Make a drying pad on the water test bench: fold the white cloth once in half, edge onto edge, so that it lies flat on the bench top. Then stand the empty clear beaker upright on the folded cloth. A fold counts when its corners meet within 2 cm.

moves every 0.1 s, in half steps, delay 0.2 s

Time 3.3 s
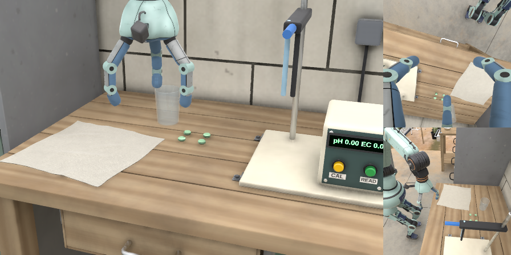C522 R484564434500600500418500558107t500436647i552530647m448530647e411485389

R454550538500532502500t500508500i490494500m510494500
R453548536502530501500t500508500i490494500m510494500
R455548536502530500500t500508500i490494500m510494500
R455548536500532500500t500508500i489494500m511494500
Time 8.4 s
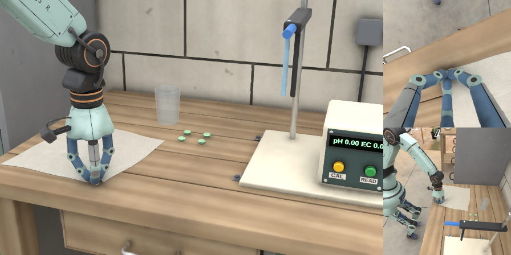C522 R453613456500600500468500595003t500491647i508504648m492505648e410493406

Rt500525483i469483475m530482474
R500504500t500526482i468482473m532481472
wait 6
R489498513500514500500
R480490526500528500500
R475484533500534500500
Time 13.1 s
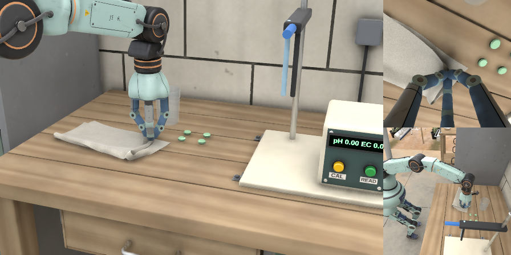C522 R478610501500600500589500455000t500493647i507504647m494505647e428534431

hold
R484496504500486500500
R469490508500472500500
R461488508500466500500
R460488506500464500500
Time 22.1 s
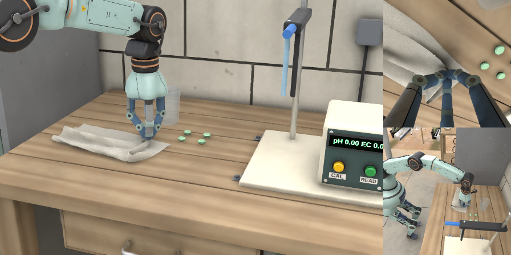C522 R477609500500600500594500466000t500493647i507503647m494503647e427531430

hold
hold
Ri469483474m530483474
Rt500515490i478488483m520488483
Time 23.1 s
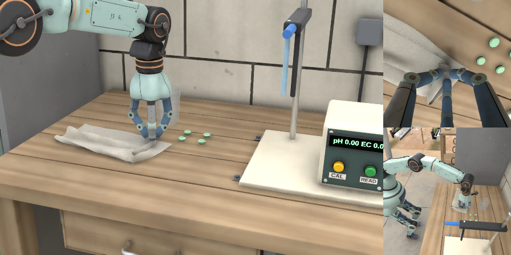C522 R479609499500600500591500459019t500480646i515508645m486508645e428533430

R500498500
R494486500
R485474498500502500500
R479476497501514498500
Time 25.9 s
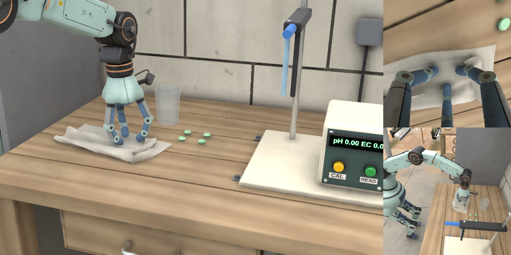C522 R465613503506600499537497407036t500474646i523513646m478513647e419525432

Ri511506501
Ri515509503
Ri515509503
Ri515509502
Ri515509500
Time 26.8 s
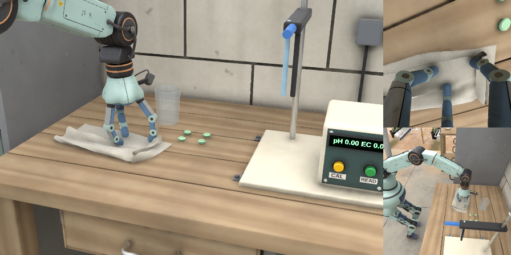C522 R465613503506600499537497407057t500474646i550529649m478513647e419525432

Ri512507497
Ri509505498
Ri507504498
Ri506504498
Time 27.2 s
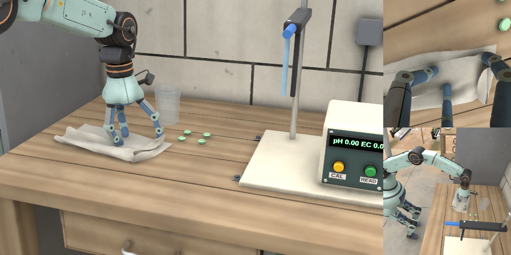C522 R465613503506600499537497407070t500474646i567538646m478513647e419525432

Ri506504498
Ri505503498
Ri505503499
Ri505502498
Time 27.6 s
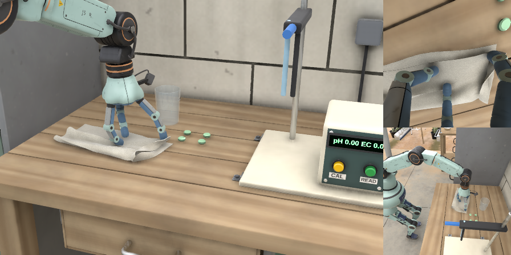C522 R465613503506600499537497407075t500474646i574543644m478513647e419525432

Ri505502498
Ri503502498
hold
R502498500i485491505
R504492499i480488506
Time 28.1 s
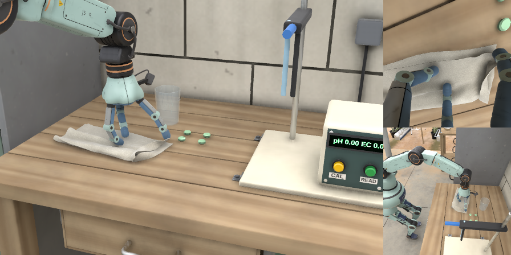C522 R465613503506600499537497407080t500474646i580546641m478513647e419525432

R506484499i481489505
R506480499i486492501
R505480497i489494500
R505482495i490494500
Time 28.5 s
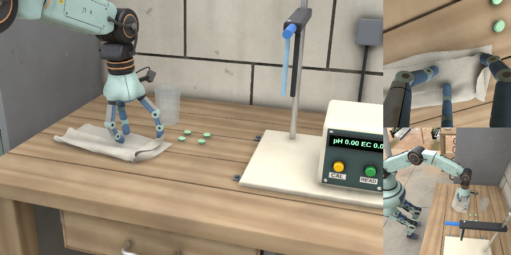C522 R465610503506600499537497407066t500474646i561535647m478513647e419525432

R504482491500502500500i489494500
R501486485500510500500i489494500
R498490482500516500500i489494500
R497494480500518500500i489494500
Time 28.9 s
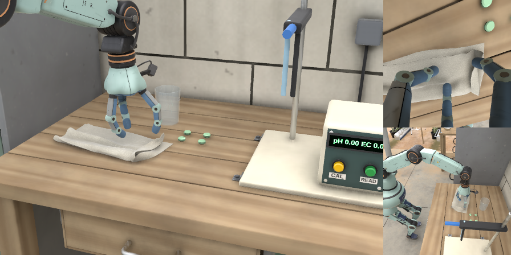C522 R466606502506600499535497407056t500474646i549528646m478513647e419523430

R495498481500518500500i490494500
R495500479500516500500i490494500
R493500479500516500500i490494500
R493500479498516500500i490494500
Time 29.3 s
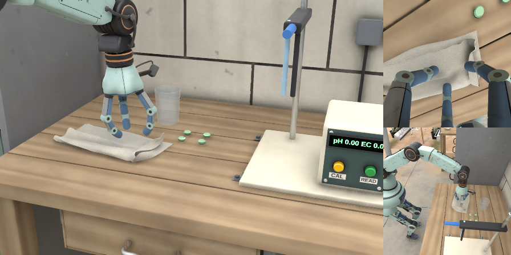C522 R465606497506600499523497403047t500474646i537521646m478513647e418518428

R493502481498516500500i490494500
R496506483500518500500t500506498i494496498m508496497
R496510483500518500500t500516494i485491493m519489491
R495512487500512500500t500502500i496498499m503498499
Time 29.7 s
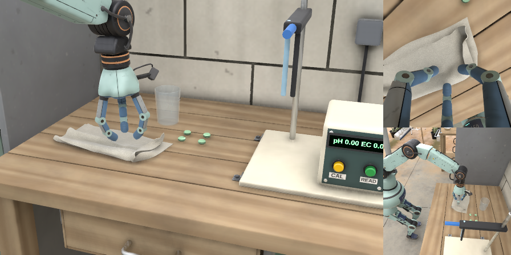C522 R464606493506600497510497401038t500474646i526515647m478513647e417514426

R496516491t500495502i500500502m493504502
R499520494i505503504m488507505
R499520496
R500520498
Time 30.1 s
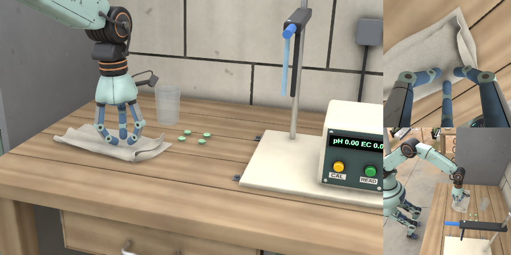C522 R463609490506600497503497400028t500477646i520512645m483510645e416512424

R500518500
hold
hold
R500502500
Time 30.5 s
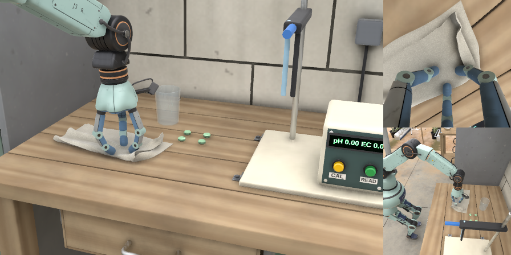C522 R463613490506600497503497400035t500475646i522513646m478513646e417514425

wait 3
Ri502502500m499501500
Ri511506501
Ri515509503
Ri515509502
Ri515509501
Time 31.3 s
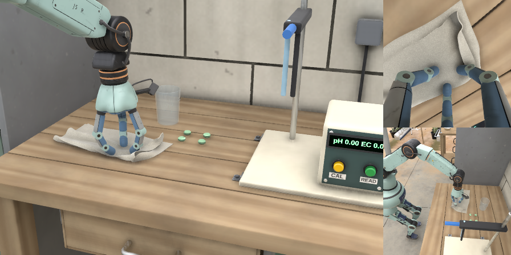C522 R463613490506600497503497400039t500475646i527516647m478513646e417514425

Ri516509500
Ri516509499
Ri516509498
Ri516509497
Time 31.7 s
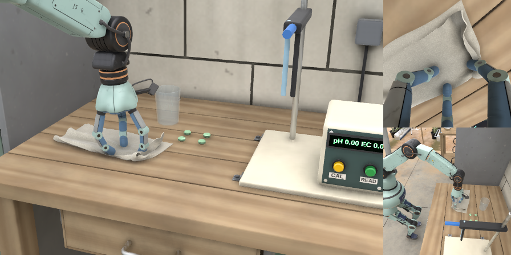C522 R463613490506600497503497400053t500475646i545526649m478513646e417514425

Ri515509497
Ri512507497
Ri510505498
Ri508504498
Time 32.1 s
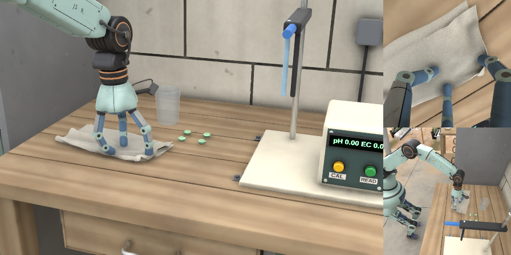C522 R463613490506600497503497400066t500475646i562536647m479513646e417514425

hold
Ri506504498
R500498502t500503501i491495502m502498501
R500484502t500503500i485491502
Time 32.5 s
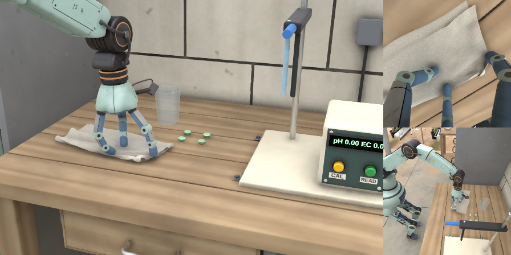C522 R463613490506600497503497400072t500475646i571541645m478513646e417514425

R499470502t500502500i485491502
R492462508i488493501m501499500
R484464518500496500500i489494500
R481480523500488502500i489494500
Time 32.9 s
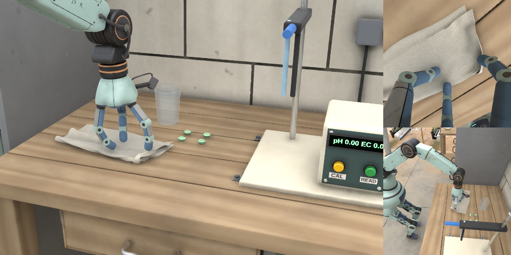C522 R463608490506600497503497400059t500477647i558533646m480512647e416513425

R478490528500480502500i490494500
R475498533499478502500i489494500
R472500538500480502500i489494500
R470502538500480502500i490494500
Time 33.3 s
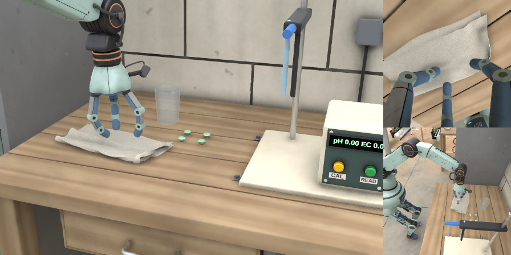C522 R458604496505600498514497401050t500477646i546526646m480512647e414513426

R468502539500480502500i490494500
R470502536501480504500i490494500
R470502536501480504500i490494500
R472500538500480502500i490494500
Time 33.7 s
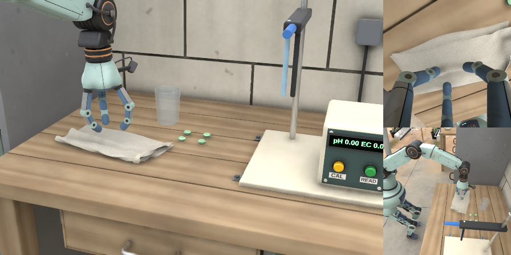C522 R452605504503600499529498404041t500477646i534520647m480512647e412517430

R470500538500480502500i490494500
R470502538500480502500t500509497i491495497m511494495
R472504538500480502500t500500501i497498500m500500499
R475506533501480504500t500499500i498499500m499501500
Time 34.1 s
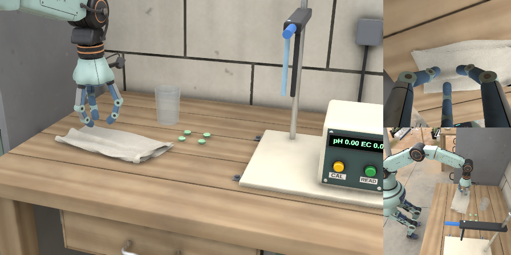C522 R445605513502600499543498410032t500477646i523513647m480511647e411523435

R478512526501482504500
R483526521497490503500t500498500
R487534516495498503500
R492532508495500503500
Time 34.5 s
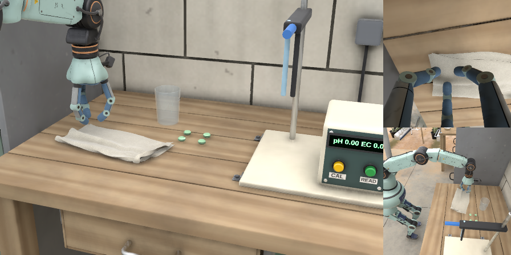C522 R440607519500600499555499417029t500478646i520511646m481511646e409531439

R497524503
R498512500498500500500
hold
hold
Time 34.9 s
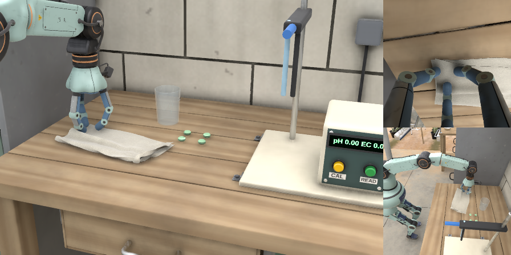C522 R438613521498600496555498417029t500478646i520511646m481511646e409541443

hold
Rm490505501
Rm485508504
Rm485508503
Rm485509502
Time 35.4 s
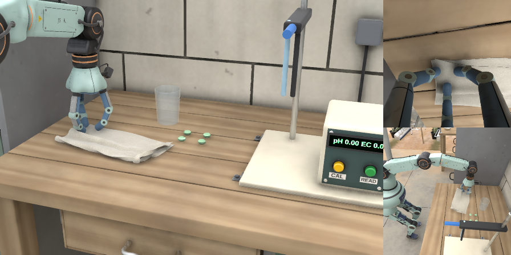C522 R438613521498600495555497417032t500478646i519511646m477513647e409541443

Rm485509501
Rm485509501
Rm484509500
Rm484509499
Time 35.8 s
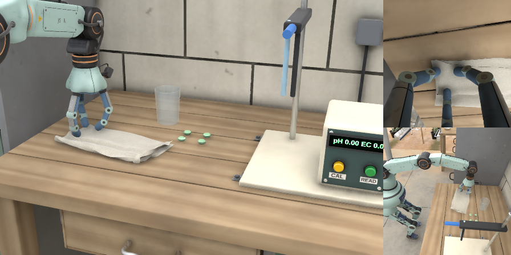C522 R438613521498600495555497417044t500478646i519511646m461523650e409541443

Rm484509498
Rm484509497
Rm484509495
Rm486508495
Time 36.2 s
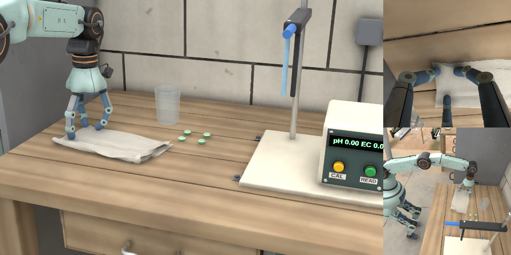C522 R438613521498600495555497417058t500478646i519511646m443533649e409541443

R502496500t500503500i498499500m503498499
R502476500504500499500m512493501
R503456497507500496500
R507454486507504496500m512493500
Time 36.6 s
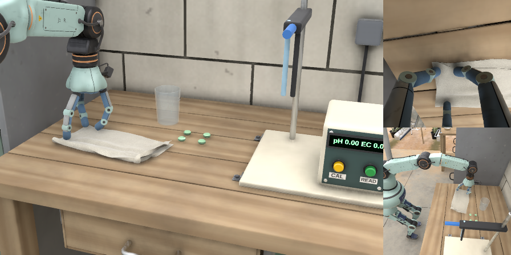C522 R439612521498600495555497417064t500479646i519511646m433538646e409541443

R515464476505510497500m511494500
R523482468501516498500m510494500
R525494461500522498500m511494500
R530500455500524500500m511494500
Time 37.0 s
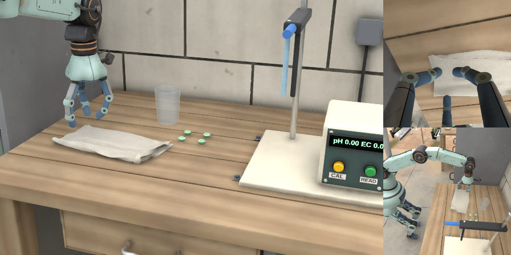C522 R441604517501600500551500414050t500481646i517510646m449529646e409529438

R532500453500524500500m511494500
R532500453500524498500m511494500
R534502453498524499500m510494500
R534502453498524499500m510494500
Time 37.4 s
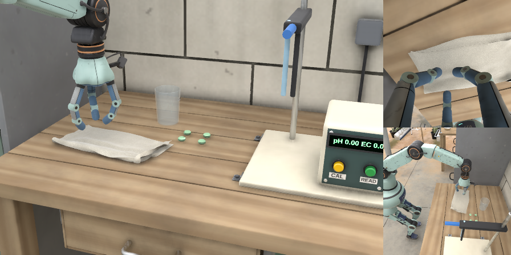C522 R447603508501600500535500406040t500481646i517510646m461523647e411519432

R534502453500524498500m510494500
R531500451500524498500m510494500
R531500451500524498500m510494500
R532502453500524498500t500503499i496497499m504498499
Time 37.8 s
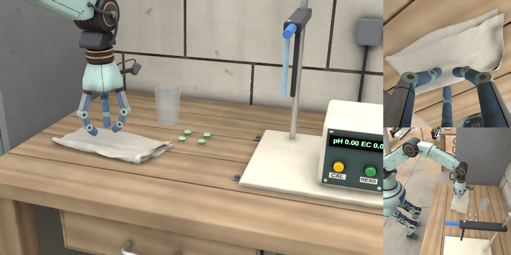C522 R455604497502600499517499402032t500481646i517510646m472516647e413513427

R532502455498524499500t500513495i484490492m514492493
R529508460498522499500t500501500i499499500m502499499
R523514468500518498500t500506498i492496496m511494496
R519528477500512500500t500492503i509505504m498501503
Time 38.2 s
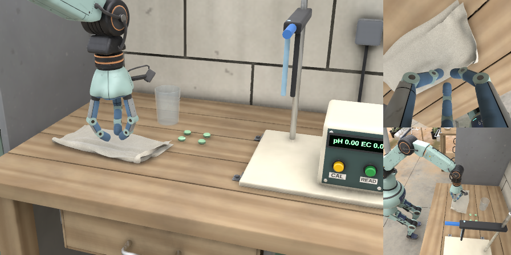C522 R461604487503600498499498400013t500487644i510505643m483510644e415508422

R515538484i507504503m499501503
R510536491
R505524497
R501512498
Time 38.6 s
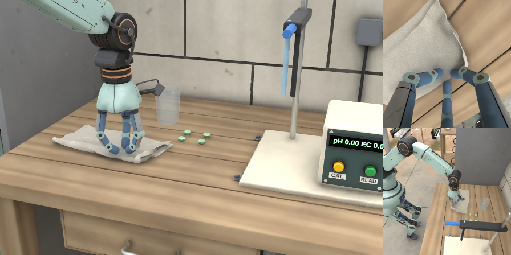C522 R465611482503600498492498400020t500482646i515508646m484509646e417509420

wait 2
Rm499500500
Ri508505500
Ri510506501
Ri515509504
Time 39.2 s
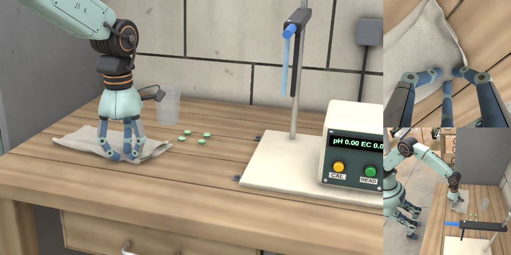C522 R466613482503600498492498400023t500480646i517509646m483510647e418510421

Ri515509503
Ri515509502
Ri515509502
Ri515509501
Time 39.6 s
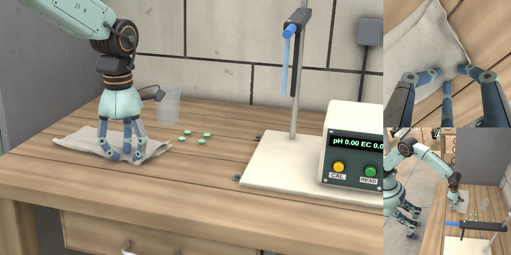C522 R465613482503600498492498400031t500480646i528516648m483510646e418510421

Ri516509500
R500502500500500500500i516509499
Ri516509498
Ri516509497
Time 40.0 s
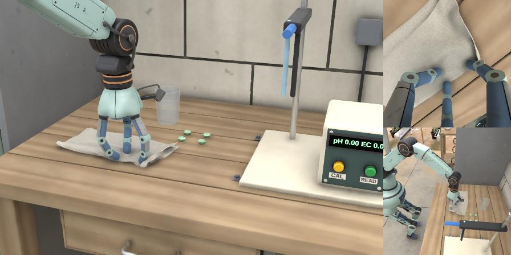C522 R465613482504600498492498400044t500480647i544525650m483510646e418510421

Ri516509496
Ri515509495
Ri514508495
Ri512507495
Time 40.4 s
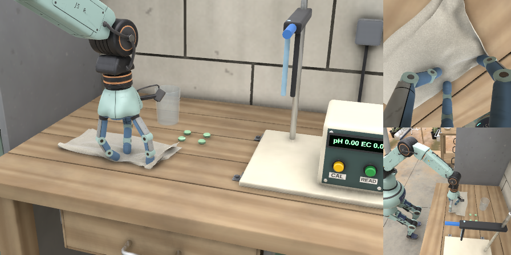C522 R465613482504600498492498400057t500480647i561535647m483510646e418510421

Ri509505496
Ri508504497
Ri506504498
Ri505503498
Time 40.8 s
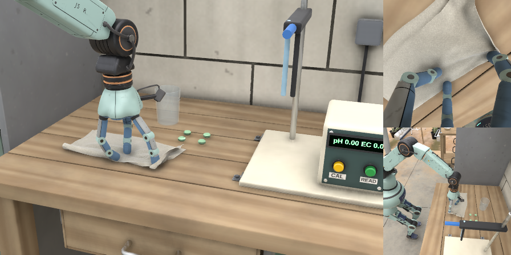C522 R465613482504600498492498400066t500480646i573542643m483510646e418510421

Ri506503497
Ri506503497
Ri506503497
Ri505503497
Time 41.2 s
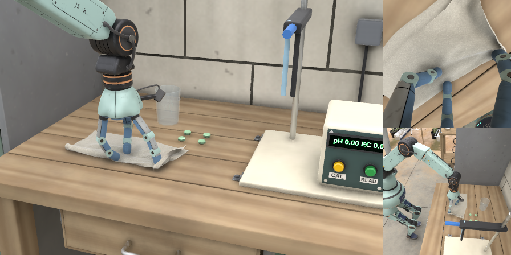C522 R465613482504600498492498400071t500480646i579546641m483510646e418510421

Ri504503497
Ri497498502
Ri496498503
hold
hold
